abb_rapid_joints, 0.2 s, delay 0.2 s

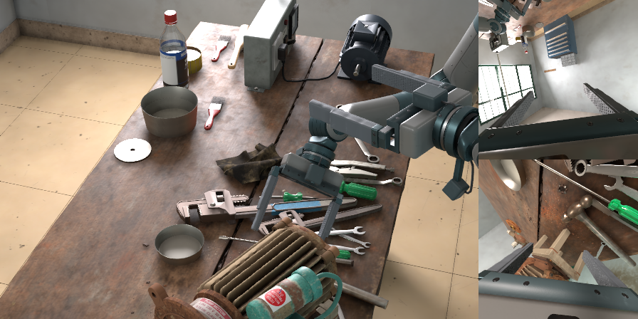R joints -9 25 5 109 55 -55 110, 554 -300 128, 66 45 -60, -74 52 -43, 128. L joints 46 7 -16 119 -110 77 -10, 589 -69 637, 27 -95 -13, 96 27 1, 128. Torso joints 929. Camera 1167 724 1284, -35 -70 -62, -89 46 -2
T_ROB_R: MoveAbsJ [-8.7,24.7,4.8,108.7,55.1,-55.2,110.0], vmax, fine, tool0;
T_ROB_R: g_MoveTo 128.0;
T_ROB_L: MoveAbsJ [46.5,6.6,-16.3,119.2,-109.8,76.8,-10.1], vmax, fine, tool0;
T_ROB_L: g_MoveTo 128.0;
Set_torso [928.5];

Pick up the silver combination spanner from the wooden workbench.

T_ROB_R: MoveAbsJ [-5.5,30.1,0.1,105.0,72.2,-64.9,109.8], vmax, fine, tool0;
T_ROB_L: MoveAbsJ [46.4,6.6,-16.3,119.3,-109.8,76.7,-10.2], vmax, fine, tool0;
